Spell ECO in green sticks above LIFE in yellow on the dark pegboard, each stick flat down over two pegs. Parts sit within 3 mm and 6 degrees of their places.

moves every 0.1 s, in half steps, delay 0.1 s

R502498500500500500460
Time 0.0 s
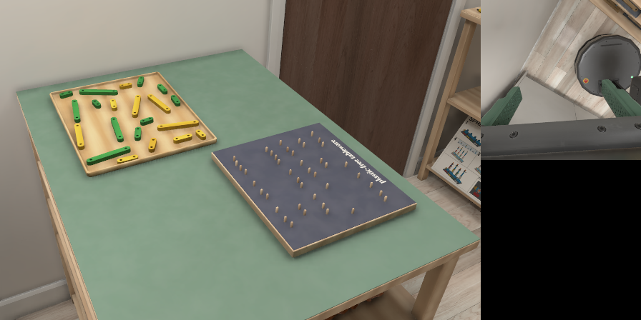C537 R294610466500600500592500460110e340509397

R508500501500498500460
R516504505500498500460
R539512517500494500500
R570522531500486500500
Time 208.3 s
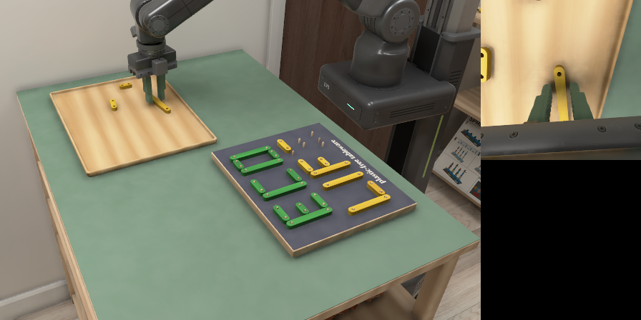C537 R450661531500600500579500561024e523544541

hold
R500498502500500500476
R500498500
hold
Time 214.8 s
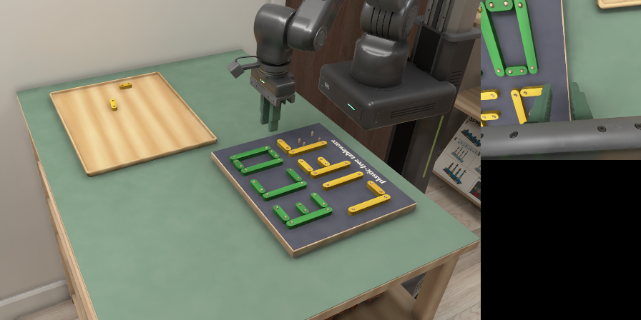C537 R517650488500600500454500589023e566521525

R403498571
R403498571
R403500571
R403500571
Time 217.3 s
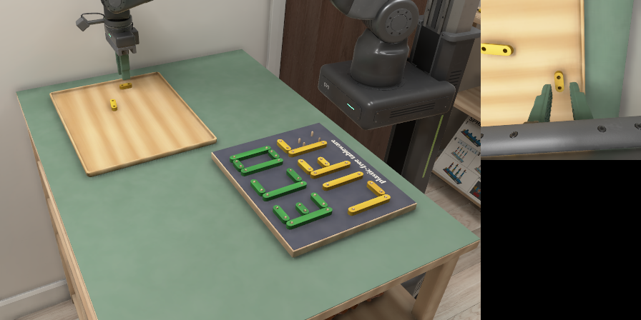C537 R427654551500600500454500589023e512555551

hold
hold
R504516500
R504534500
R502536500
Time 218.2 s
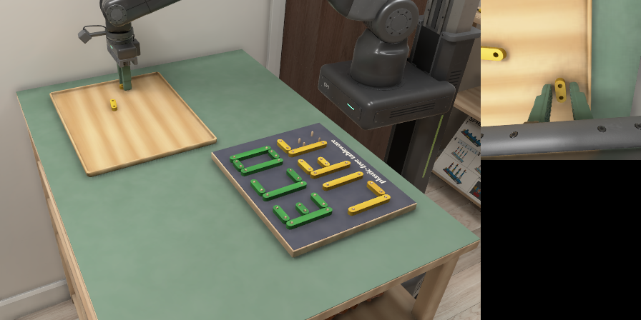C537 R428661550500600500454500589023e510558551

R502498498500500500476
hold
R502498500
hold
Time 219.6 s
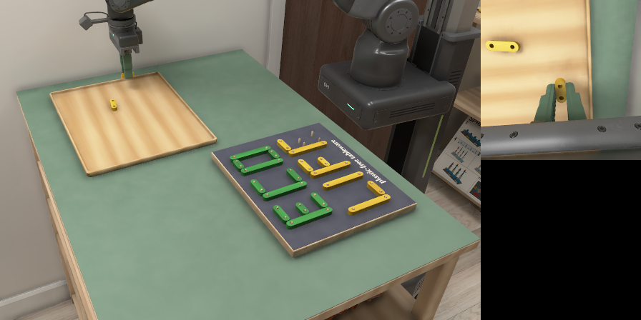C537 R431652548500600500459500591013e514552550

R602482437500538500500
R610492432500544500500
R612496430500546500500
R614498430498544498500
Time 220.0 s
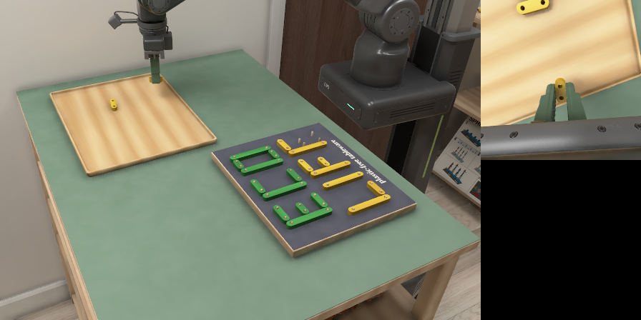C537 R454649534499600501489499599013e528538545

R614500432498544498500
R612500432500546498500
R612498430500546500500
R612498432500546500500
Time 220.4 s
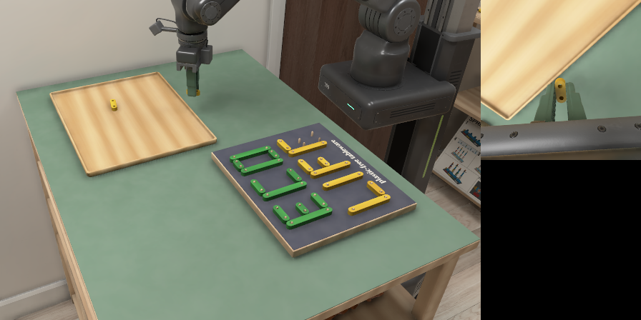C537 R478649519500600501523500597013e542528538

R612498432498546498500
R612500432498546498500
R612500432500544500500
R612498432500544500500
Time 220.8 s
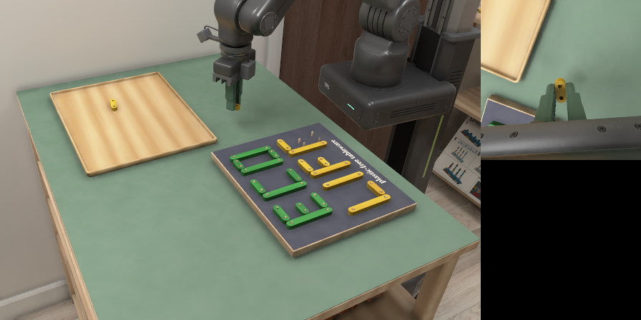C537 R503649503500600500555500584013e557522532

R612500432498546498500
R610502432498546498500
R602506437498542500500
R591510446498536500500
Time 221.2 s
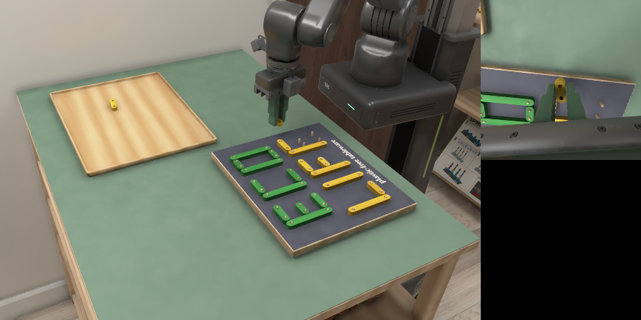C537 R527649488500600501580500560013e571519526

R560514464500524498500
R531516482500514498500
R510510493
hold
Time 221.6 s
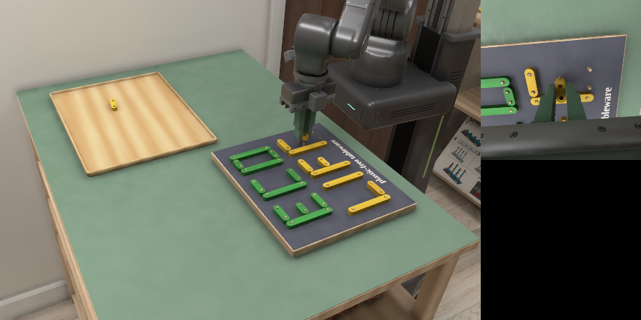C537 R539653481500600500588500547013e577519521

hold
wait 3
R498500504
hold
hold
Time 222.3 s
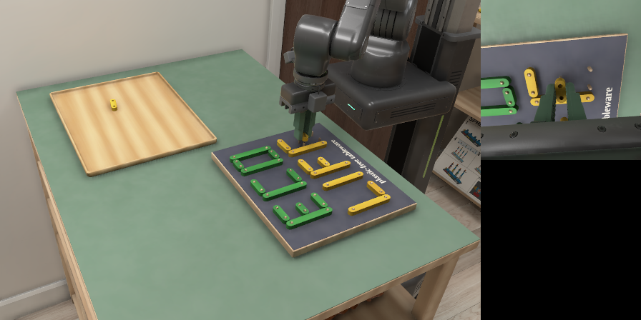C537 R538653481500600500588500547013e577520521

hold
R502504502
R502508502
R500512502
R500514502
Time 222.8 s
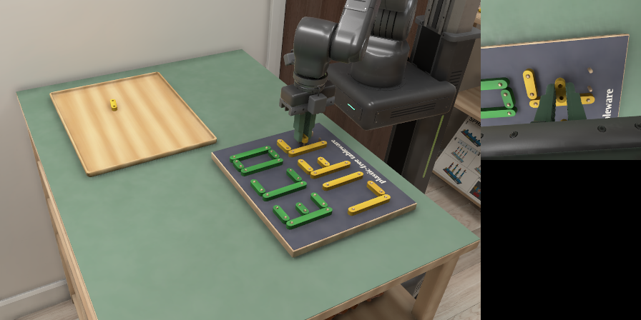C537 R539654481500600500588500547013e576520520

R500516502
R500514502
R500508502
hold
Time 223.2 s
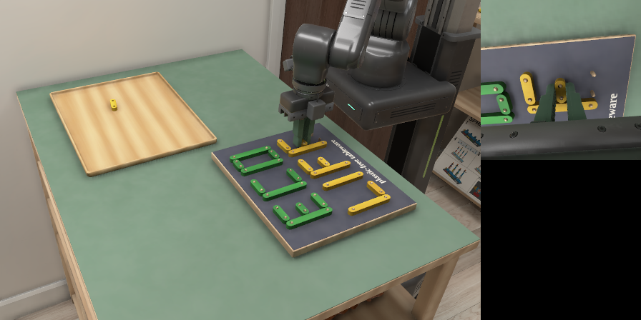C537 R539658481500600500588500547013e575522518

hold
R502500502500500500511
hold
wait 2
R500494502
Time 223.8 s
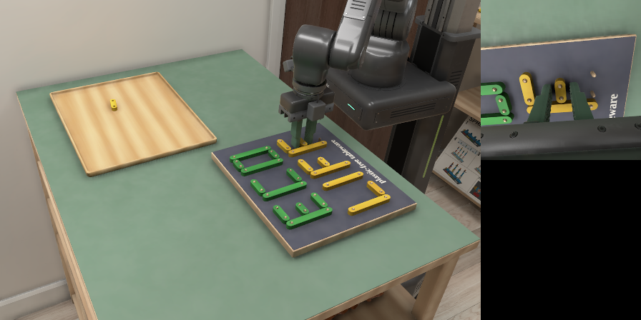C537 R539658481500600500588500547024e575522517

R500480502
R498466502
R490466507
R477474512500502500500
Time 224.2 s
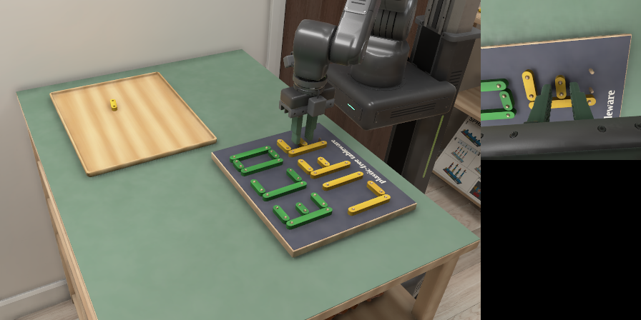C537 R538654481500600500588500547024e576520520

R447484522500504500500
R418488534500504500500
R399492541500504500500
R391496544500504500500
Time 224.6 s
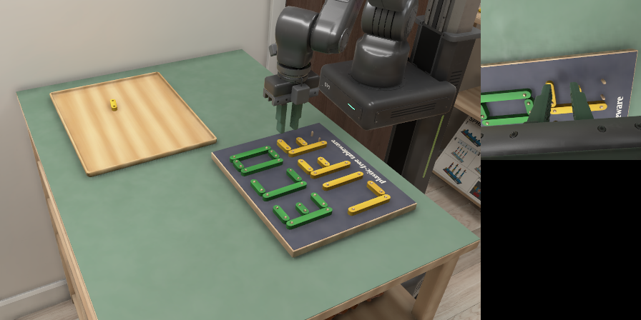C537 R527650486500600500589500545024e571520524

R387498546500506502500
R387500546500506502500
R387500546500506502500
R387498546
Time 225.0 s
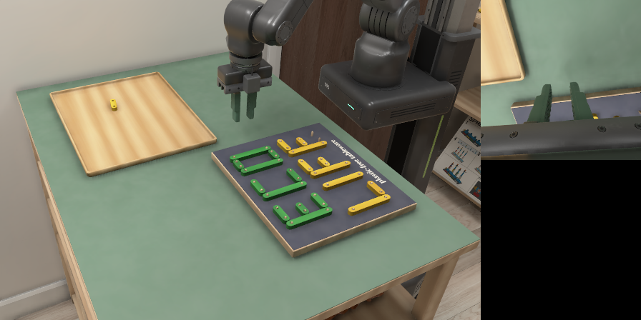C537 R502650495500600500591500541024e558524527

R387498546500504500500
R389498546500506500500
R389498546500506502500
R389498544500506502500
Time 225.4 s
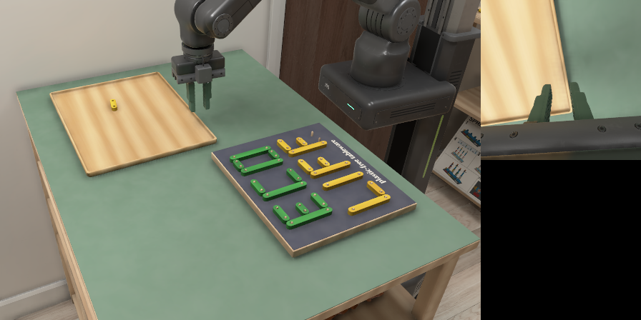C537 R477650505501600500593499538024e543531530

R387498544
R387498544500504502500
R389500544500506502500
R391502544500506502500
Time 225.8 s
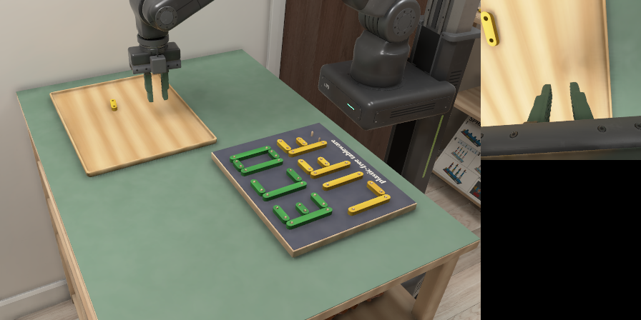C537 R451649514500600500594500534024e528542534

R397506541500504502500
R410510536500504500500
R441516524
R471518512500502502500
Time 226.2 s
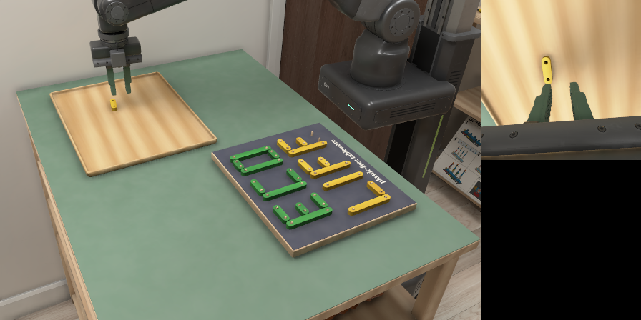C537 R429651523501600500595499531024e514558537

R490510503
hold
hold
hold
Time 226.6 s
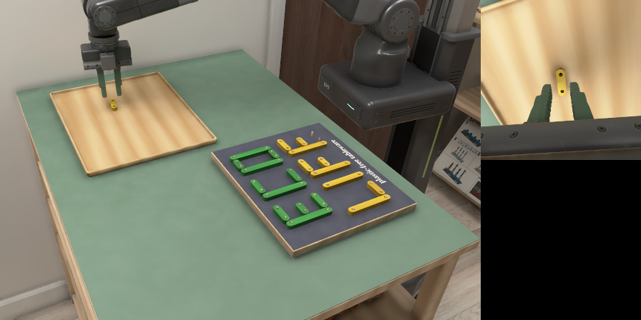C537 R424654525500600500595500530024e511563538

hold
hold
R504498500
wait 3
R502514500
R502530500
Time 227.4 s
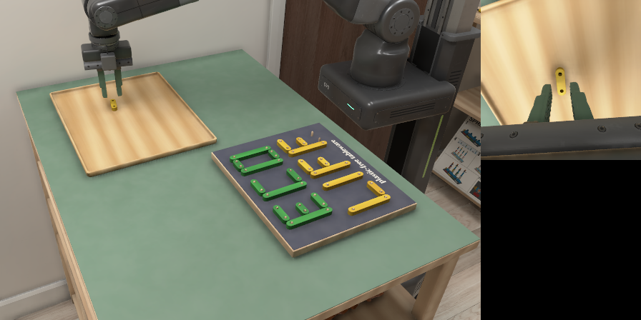C537 R425654525500600500595500530024e511563538

R502534500
R502528500
R502514500
R502504500
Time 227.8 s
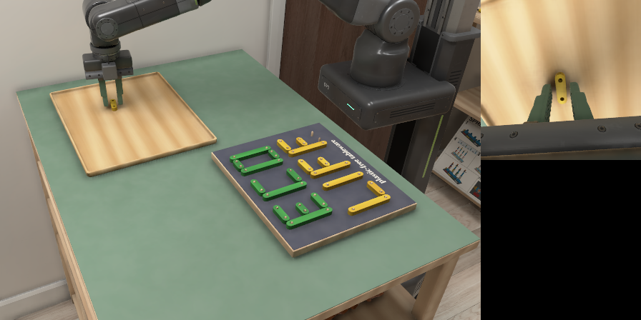C537 R425661525500600500595500530024e509566537

hold
R502498500500500500476
R502498500
hold
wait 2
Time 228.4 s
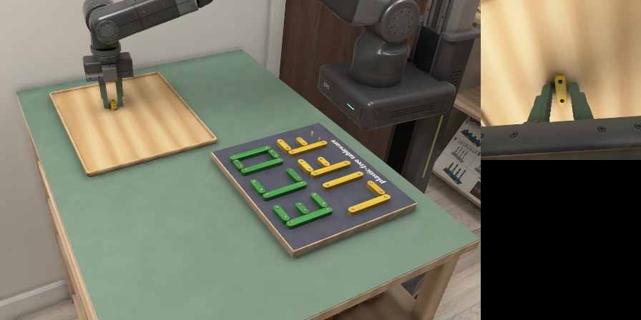C537 R425661524500600500595500530024e509566537

hold
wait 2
R502478502
R504458500
R512452497
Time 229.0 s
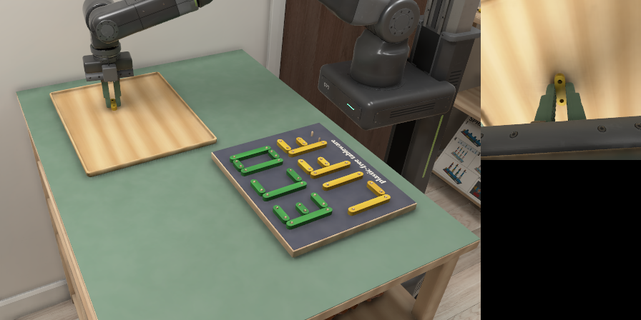C537 R425660525500600500595500530012e510565537

R528458492500498500500
R559464484
R590472474500496500500
R612482466500494500500
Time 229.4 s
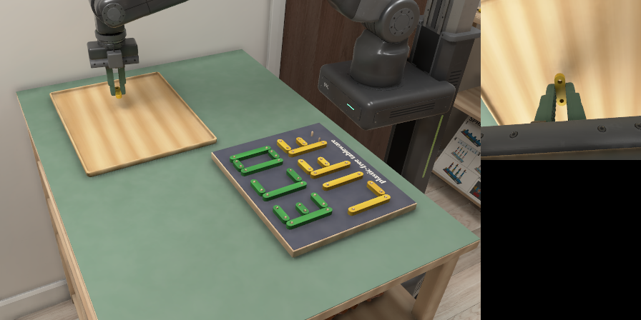C537 R431651523500600500595500531012e516555537

R622492464500494500500
R624498464500496500500
R624498464500496498500
R624498464500494498500
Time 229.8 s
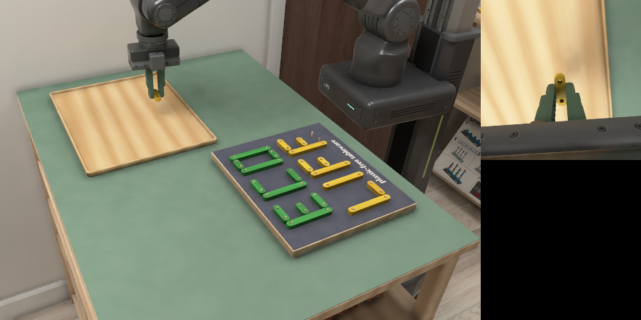C537 R457649515499600500594501535012e532538534

R626500463
R626500463500496500500
R624498464500494500500
R624498466500494498500
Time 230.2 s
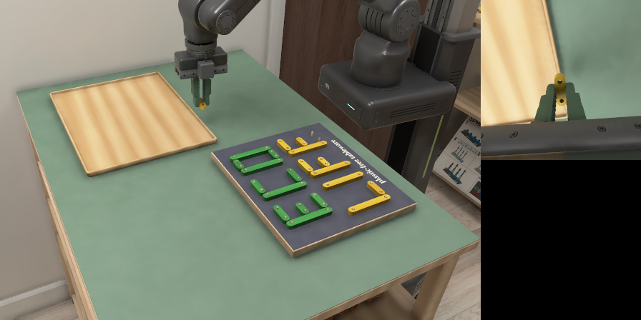C537 R484649507499600500593501538012e548527532

R624498466500494498500
R622498464
R622500464500496498500
R624500464498494498500
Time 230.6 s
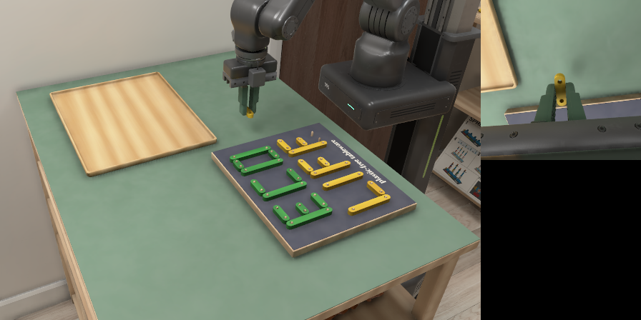C537 R512649498499600501591501542012e564520530

R622502466498494500500
R614506468500496500500
R598510471500496498500
R567514479
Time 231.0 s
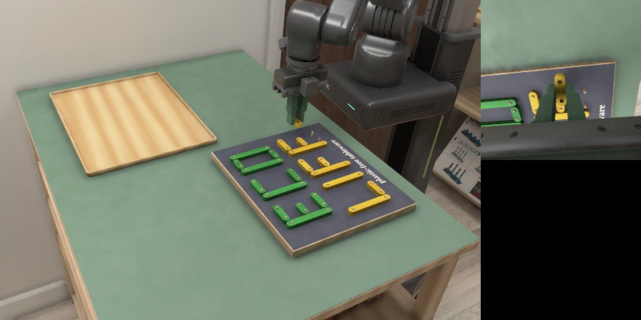C537 R538650491499600500589501545012e578516528

R533514490
R512510497
hold
R500500500500498500500
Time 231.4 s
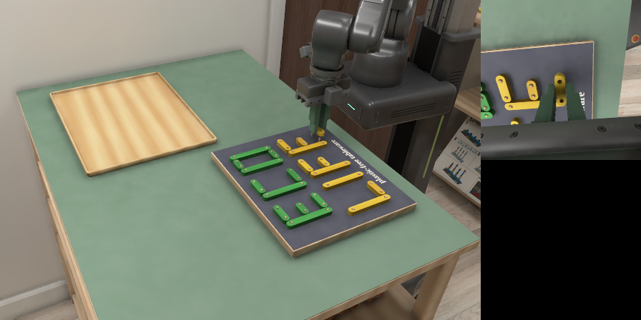C537 R548652488500600500589500546012e582516525

hold
hold
R498504502
R498508502
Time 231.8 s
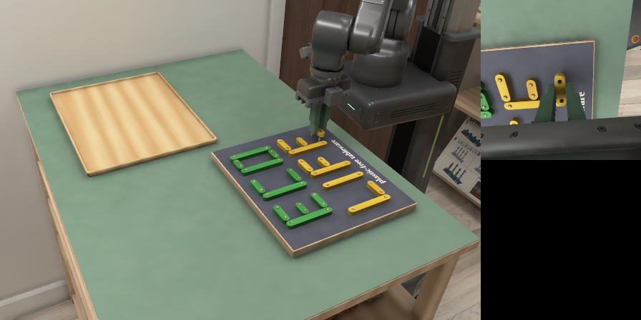C537 R548653487500600500588500547012e582516525

R500512502
R500516502
R500516500
R500516500
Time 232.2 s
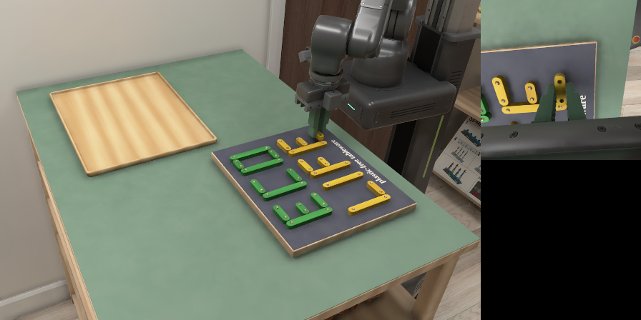C537 R547655487500600500588500547012e581518523

hold
R500502502
hold
hold
R500500502500500500511
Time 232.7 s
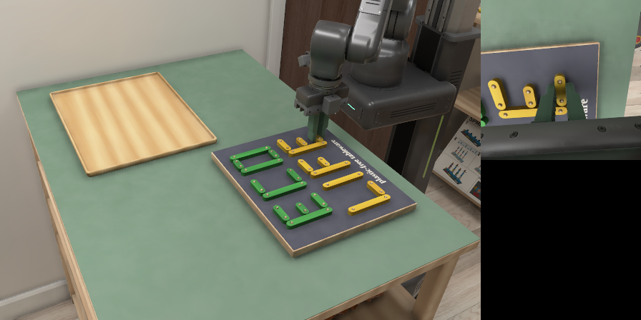C537 R547658487500600500588500547012e580519521

hold
hold
hold
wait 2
R500488502
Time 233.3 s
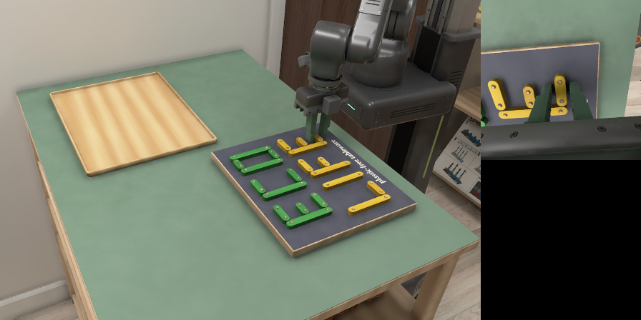C537 R547658487500600500588500547023e580519521

R500470502
R502450504498500500526
R502432506
R507422516
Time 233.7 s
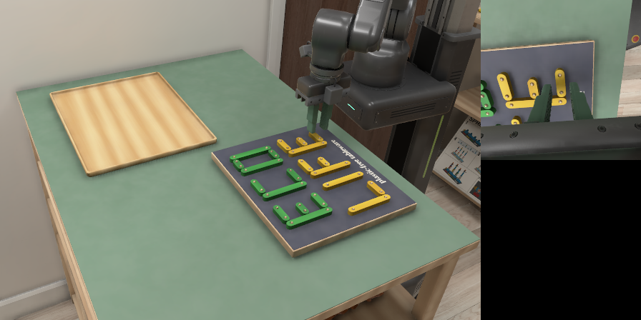C537 R548650488500600500588500547023e582516526

R512422527
R517428537
R517436541
R517446541
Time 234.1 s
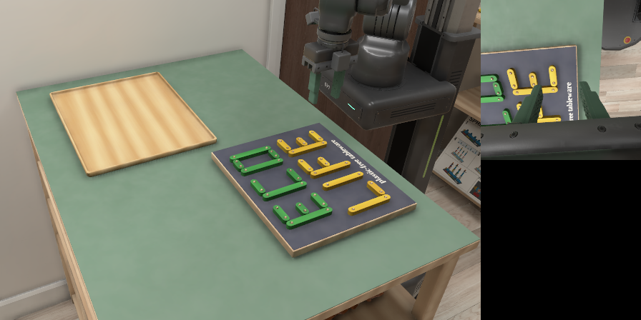C537 R550633494500600499588501547049e589509543

R517456537
R512466529
R507478518
R503488508
